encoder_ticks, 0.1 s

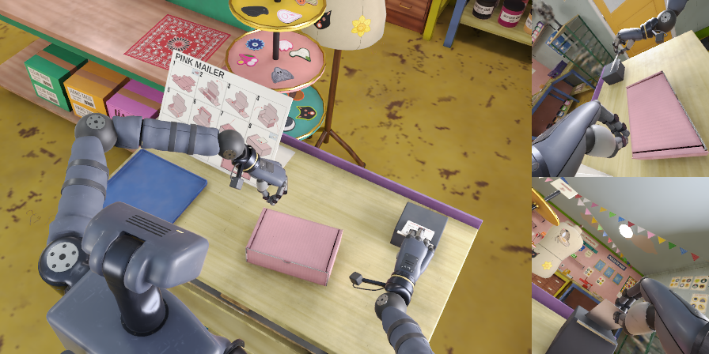R joints 66 55 -98 93 -54 -48 134, 692 -280 991, 86 7 -50, 50 6 87, 0, tips 15 43 123, 23 54 125, 7 53 124, -10 43 56, -22 41 51. L joints 101 39 -109 95 99 -40 -3, 578 89 1006, 0 0 -100, -57 82 0, 0, tips 15 -42 124, 23 -50 125, 6 -51 125, -10 -41 60, -21 -40 54. Torso joints 723. Base. Camera -199 -405 2190, 54 35 -76, 56 -83 1
2803,2678,936,3102,1436,1497,3569,0,15,43,123,23,54,125,7,53,124,-10,43,56,-22,41,51,3192,2489,810,3124,3178,1590,2015,0,15,-42,124,23,-50,125,6,-51,125,-10,-41,60,-21,-40,54,723,0,0,2048

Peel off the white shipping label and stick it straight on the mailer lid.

2826,2710,923,3209,1485,1464,3498,0,17,58,117,21,44,121,6,44,119,-10,42,56,-21,41,51,3190,2489,810,3122,3178,1590,2013,0,15,-45,123,23,-48,124,6,-50,124,-10,-41,60,-21,-40,55,723,0,0,2048
